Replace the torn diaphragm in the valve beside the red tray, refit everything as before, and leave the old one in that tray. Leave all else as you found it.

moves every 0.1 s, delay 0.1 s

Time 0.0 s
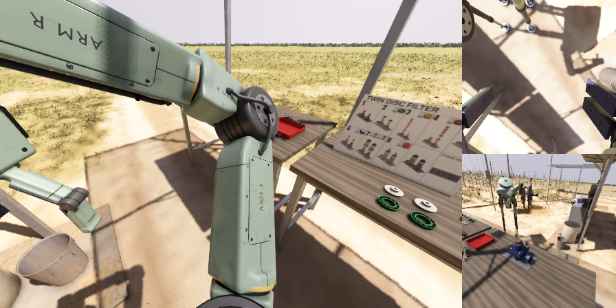C536 R441545275500600500400500499120e508528318

hold
B502501500
B505502500
B511505500
B518507499
B524510499
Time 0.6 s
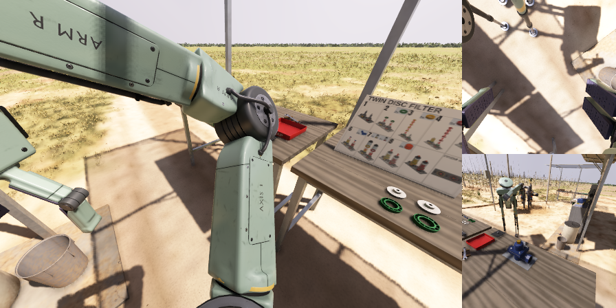C536 R441545276500600500400500499120e508528317

B529512499
B534515499
B540517499
B545519498
B550520498
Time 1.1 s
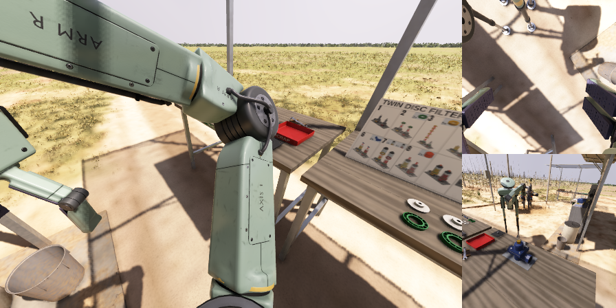C536 R441545275500600500400500499120e508528318

B553522498
B557524499
B562526498
B564527498
B566528498
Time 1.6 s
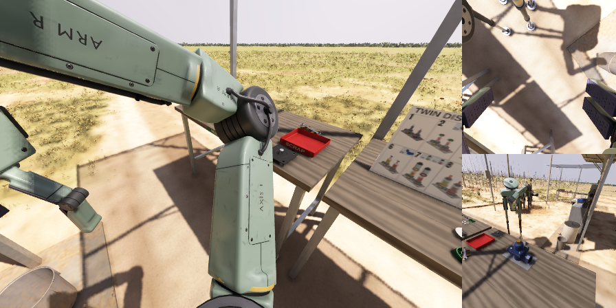C536 R441545275500600500400500499120e508528318

B568528498
B571529497
B572530497
B573531498
B573531498
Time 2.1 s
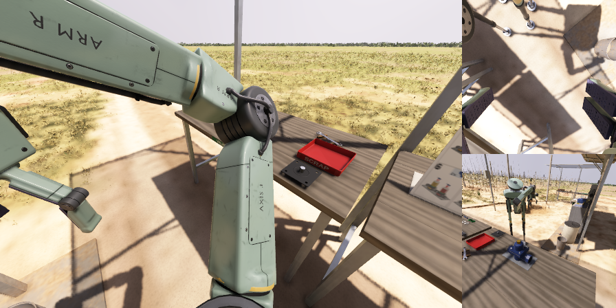C536 R441545276500600500400500499120e509528314

B571530498
B570529497
B569528498
B568528498
B566527498
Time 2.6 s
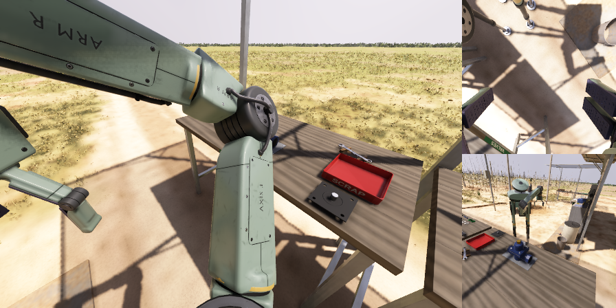C536 R441545275500600500400500499120e508528318

B563526497
B559525498
B556524498
B552522499
B547520498
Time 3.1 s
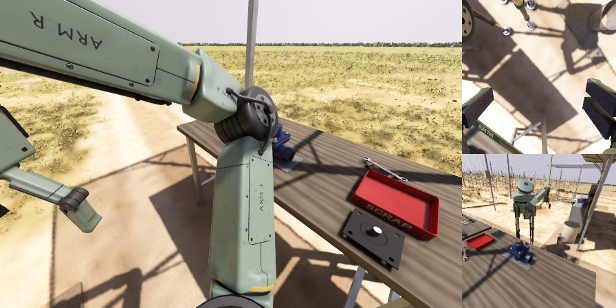C536 R441545275500600500400500499120e508528318

B543518499
B537516499
B532513499
B527511499
B522509499
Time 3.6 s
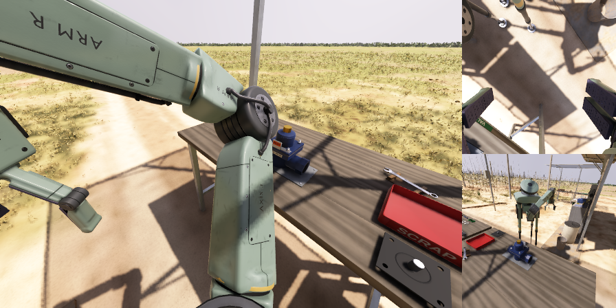C536 R441545275500600500400500499120e508528318

B516507499
B509504499
hold
hold
hold
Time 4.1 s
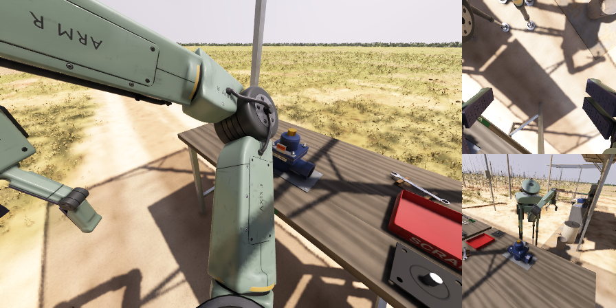C536 R441545275500600500400500499120e508528318

B502502497
B505506490
B509511480
B514517470
B519523460
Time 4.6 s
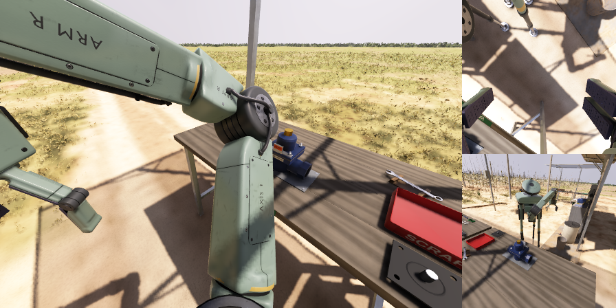C536 R441545275500600500400500499120e507528317

B523528450
B527532441
B530535434
B532537430
B534540426
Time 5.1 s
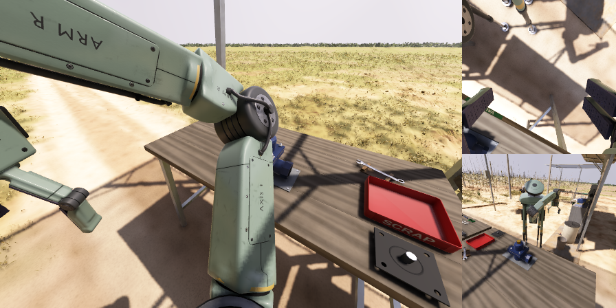C536 R441545275500600500400500499120e507528317

B537542421
B537542421
B537542421
B536541423
B535539426
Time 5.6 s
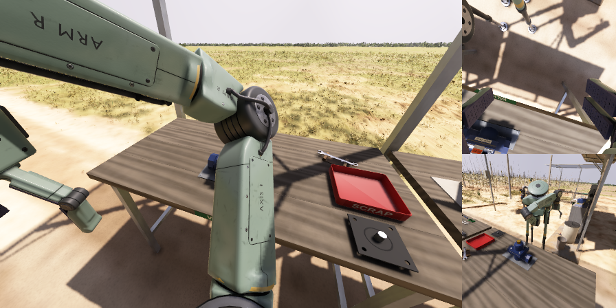C536 R441545276500600500400500499120e506528316

B533537429
B530535435
B527532440
B523528448
B519523458
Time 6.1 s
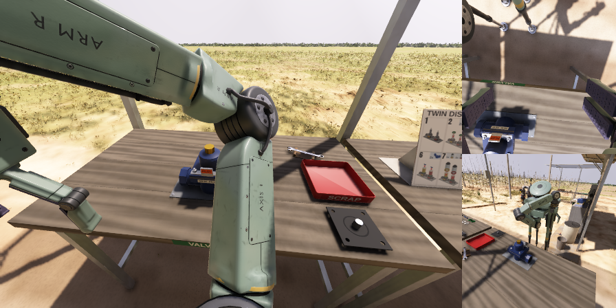C536 R441545275500600500400500499120e508528318

B515519466
B510513477
B505507488
hold
hold
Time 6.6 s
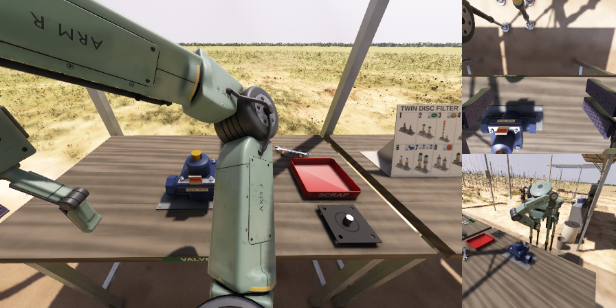C536 R441545275500600500400500499120e508528318

hold
hold
hold
R502502506500500500460e506500499
R504503513501499499460e513500498
R507505521501499499460e519501498
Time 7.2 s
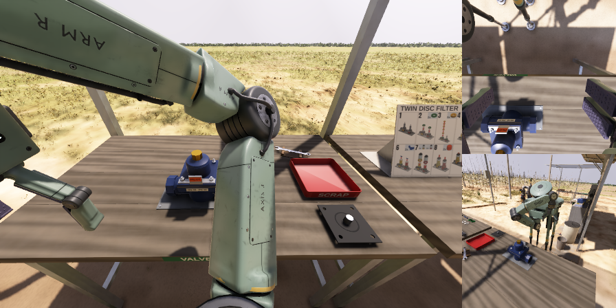C536 R442546278501600500400501499115e510528318

R509507527501499499460e522502498
R511510534501499499460e527505498
R513512538502498499460e528506498
R514512540502498499460e528508497
R513513540501498499460e525508498
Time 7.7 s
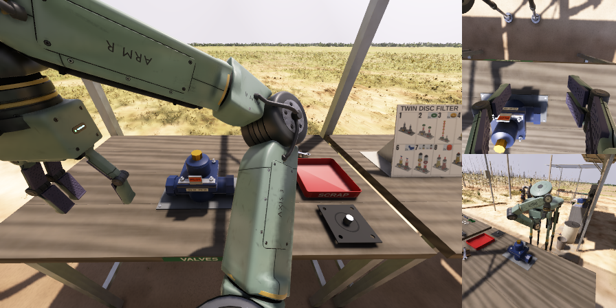C536 R448551295502600502400502496072e523531317

R513514542501498499460e523511499
R513514541501498499460e520512500
R514515540501498500465e519514501
R513516540501498500500e517515502
R513518539500498500500e515516503
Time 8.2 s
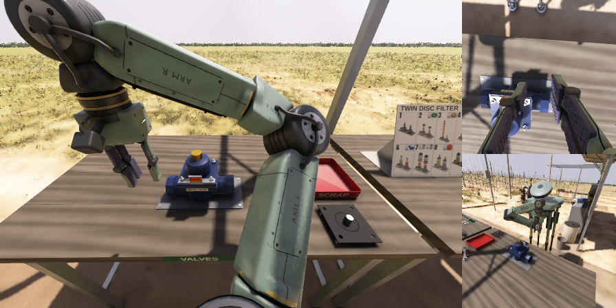C536 R455558316503600503400503492026e533538317

R513520539500498500500e514516502
R512521537501498500500e516508496
R512523535501498500500e515506495
R509524529501498500500e512509499
R507523521501498500500e510506498
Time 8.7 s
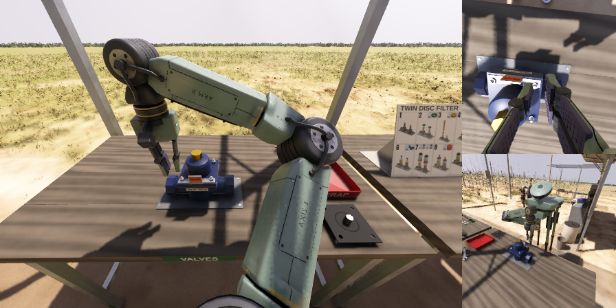C536 R461570334503600503401503489018e541544317

R504521513e509497493
R503516507500499500500e507497494
R501509502
hold
hold
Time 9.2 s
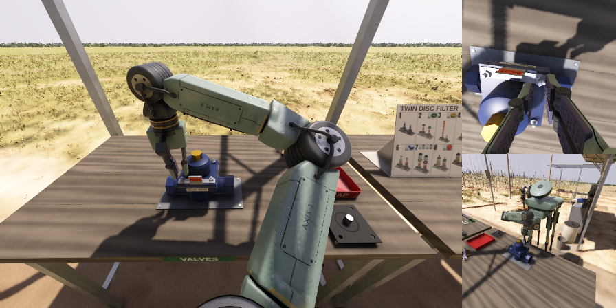C536 R462577337503600503401503487018e544544315

hold
hold
R499505500501507500500
R499511500501512500500
R499514500500510500500
R500513499
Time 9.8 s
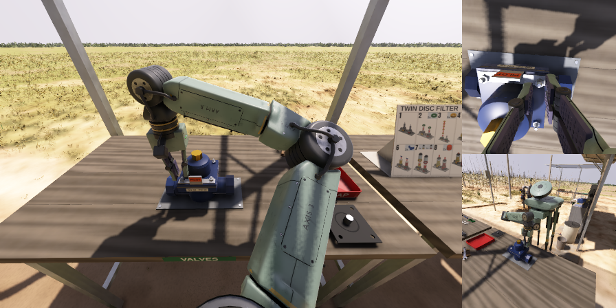C536 R462579337503600503400504498019e544544315

R500509499
R500503500
hold
hold
R500500500500500500482
hold
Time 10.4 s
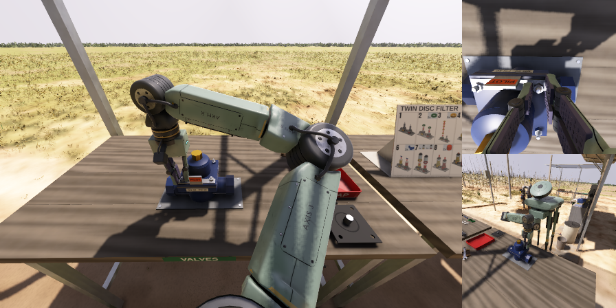C536 R462582337503600503400503499018e545545315

hold
hold
hold
hold
R499500500500487500500
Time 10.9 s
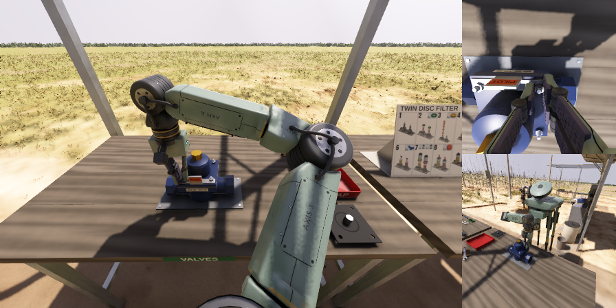C536 R462582337504600503400504499012e545545315

R500499501499464499500e498512507
R500499501498445499500e499509505
R499500501498439499500e498510506
R499500501499450499500
R499500500500474499500
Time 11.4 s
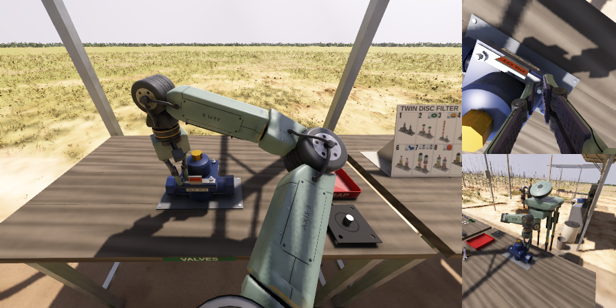C536 R462582337503600503426504432011e544550318

hold
R500500500500499500500
hold
hold
R500500500500500500510
R499499500500500500503
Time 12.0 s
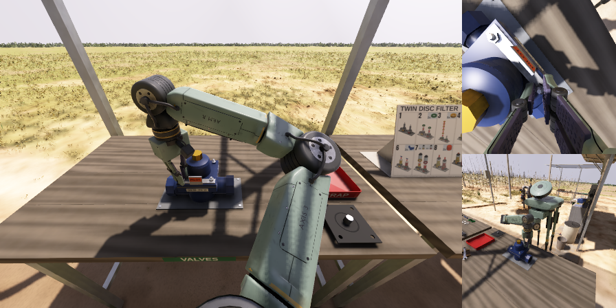C536 R462582337503600503436504423011e544551318

R499496500
R498493501
R491495508500497500500
R485499514500495500500
R493506508500496500500
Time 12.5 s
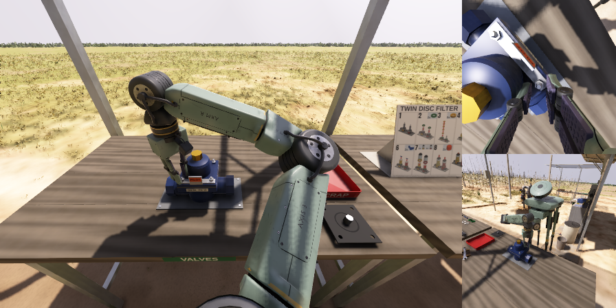C536 R460580339503600503438504422022e542550319

R507508496500498500500
R521504486e523492483
R526501483e528487477
R520495488e519489483
R508492496
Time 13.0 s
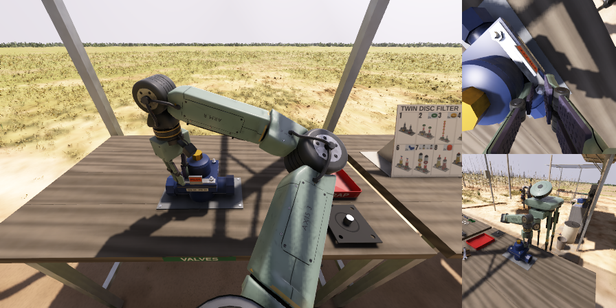C536 R465582336503600503441504420016e548548315

R492492508
R479496516
R476501518
R482506513
R497508502
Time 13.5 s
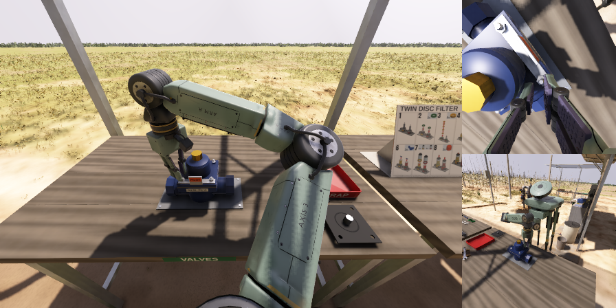C536 R459580341503600503441504420015e540547319

R510507492
R522504484
R526503482
R520496488
R509492496
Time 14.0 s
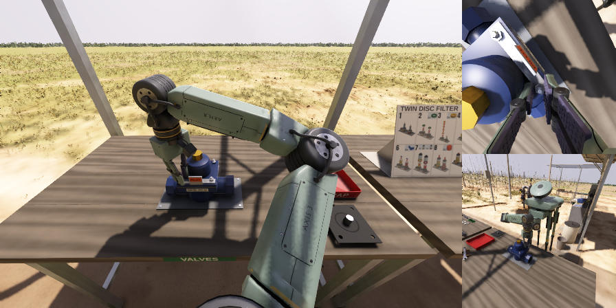C536 R465582335502600503441504420016e548549315

R492492508
R479496515
R476501517
R482506514
R496508504e498500501
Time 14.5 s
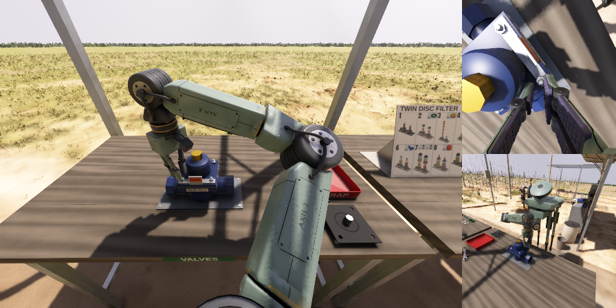C536 R459580341503600503441504420015e540547319

R510507492
R523504484
R527503482
R520499487
R508496495
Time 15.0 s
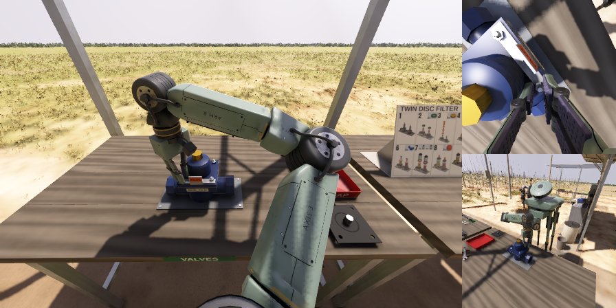C536 R464581337502600504441504420015e546547315

R491495507
R479496515
R477501517
R482505513
R496507503
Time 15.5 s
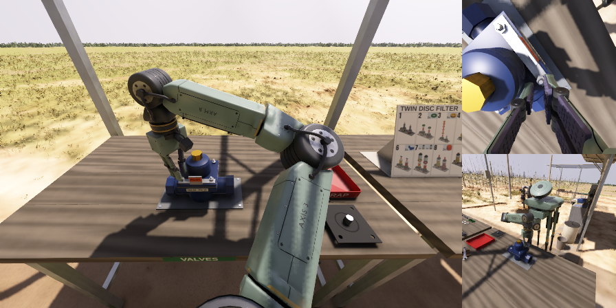C536 R459580341503600503441504420015e540546318

R510507492
R522504484
R526503482
R520496488
R509492496
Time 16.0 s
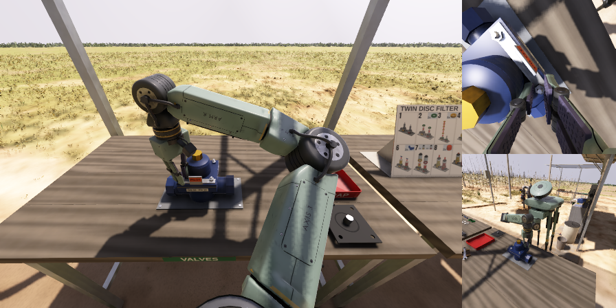C536 R464582336502600503441504420016e546548315

R492492508e489492503
R479495516e478491509
R475501518
R482506513
R496508502
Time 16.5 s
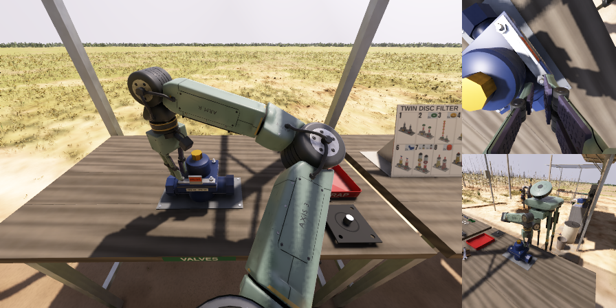C536 R459580341503600503441504420015e540546318

R510507492
R522504484
R527501483
R520495487
R509492495
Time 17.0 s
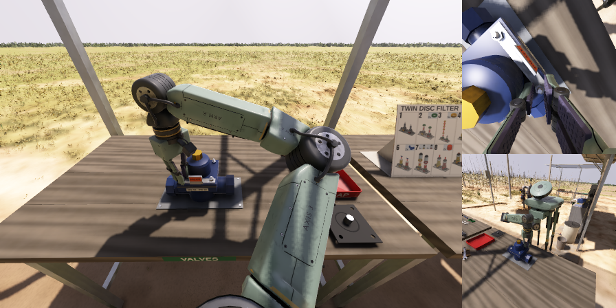C536 R464581336502600503441504420016e546547315

R495493504
R486497508
R488499506
R495500503
hold
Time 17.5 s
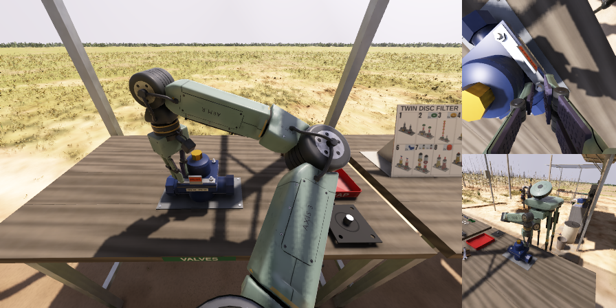C536 R462579337503600503441504420015e544546316

hold
R491502508
R484504515
R491507509
R507508496
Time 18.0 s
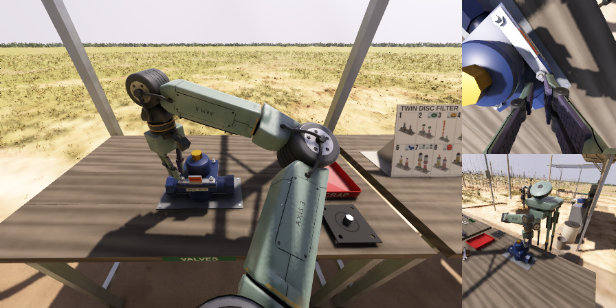C536 R458580341503600503441504420014e540546318

R521505485e522502488
R526503482
R520500487
R508496495
R492495507
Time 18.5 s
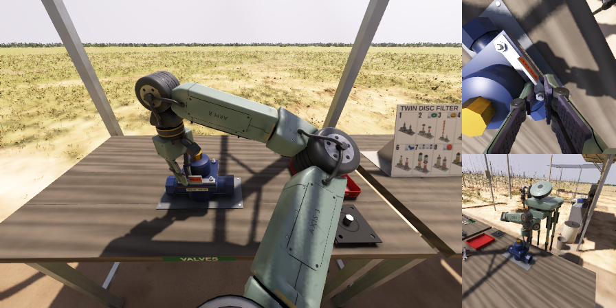C536 R466580335502600503440504420015e548547314

R479496515
R477501517
R482505513
R497508503
R510507493
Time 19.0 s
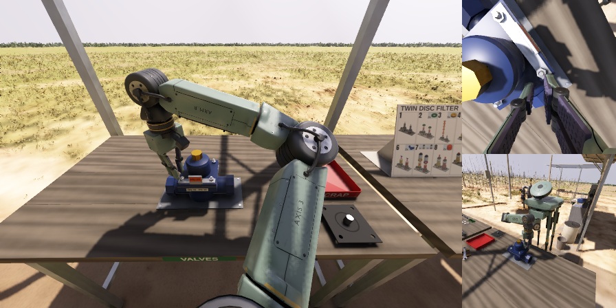C536 R458580341503600503441504420014e540546318

R522505484
R527503482
R520500487
R508495496
R492494508
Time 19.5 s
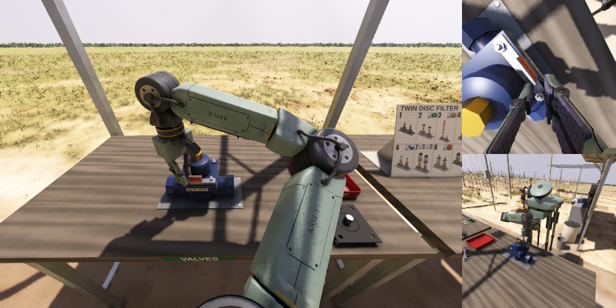C536 R466580335502600503441504420015e548547314

R480496516
R476501517
R481506513e483496508
R496508503
R510507493
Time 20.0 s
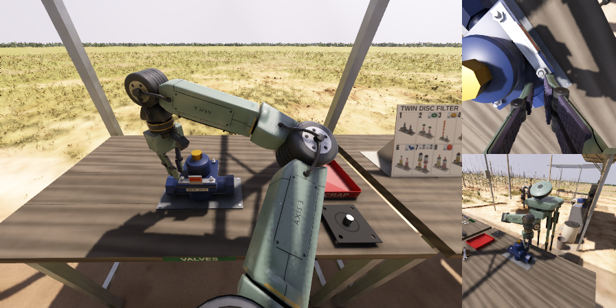C536 R458580341503600503441504420014e540545318

R523505484
R527503482
R520500487
R509496495
R492495507
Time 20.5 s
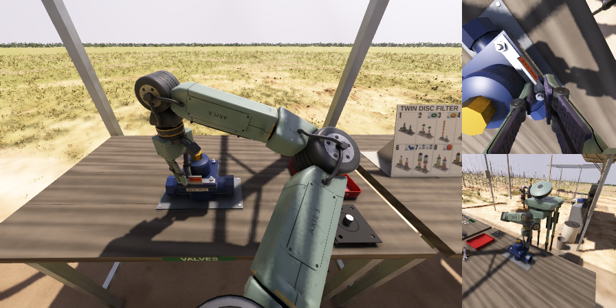C536 R466580335502600503441504420015e548546314

R479496516
R476501517
R482505513
R496508503
R510507493
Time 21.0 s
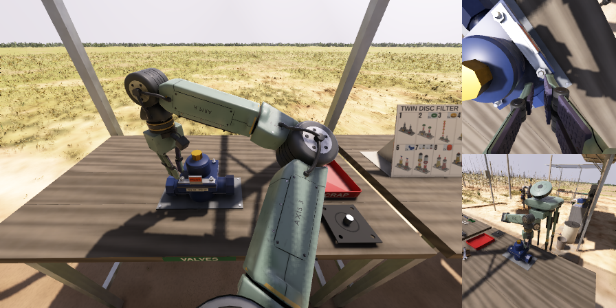C536 R458580341503600503441504420014e540546318

R522505484
R527503482
R520500487
R509496495
R491495507
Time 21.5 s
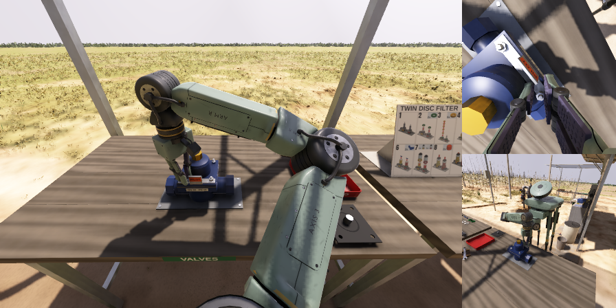C536 R466580335502600503440504420015e548547314

R479496515e478491510
R476501517
R482505513
R496508503
R510508493
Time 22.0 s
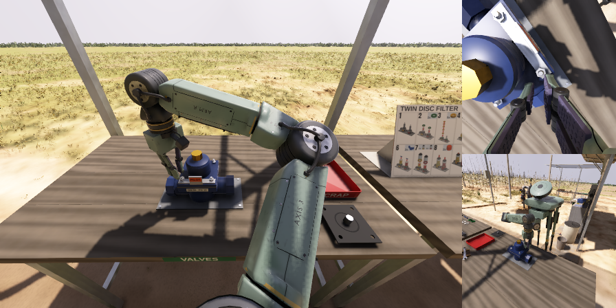C536 R457580341503600503441504420015e540545318

R523505484
R527503482
R521500487
R508496495
R492495507
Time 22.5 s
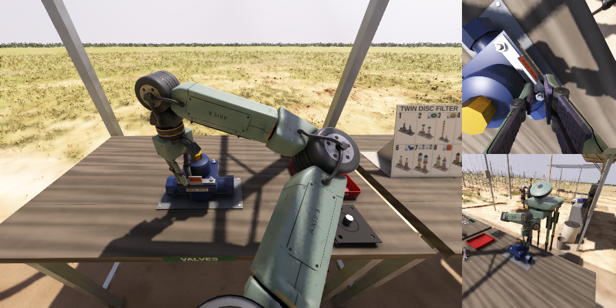C536 R466580335502600503441504420015e548547314

R479495516
R477501517
R482506513
R496508503
R510507492
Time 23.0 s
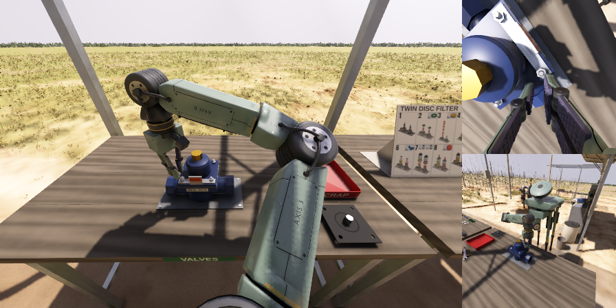C536 R458580341503600503441504420014e539546318

R523505484e524503487
R528503482e527502484
R521499487
R509497495
R494496503
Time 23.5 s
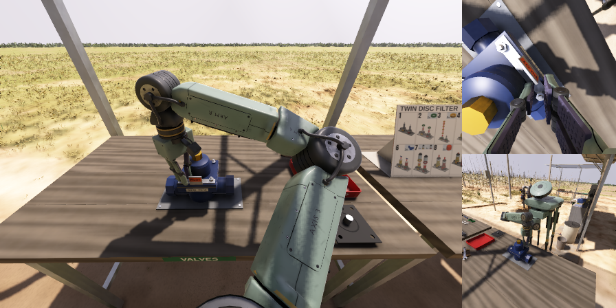C536 R466580335502600503440504420015e548546313

R485497507
R488499506
hold
hold
hold
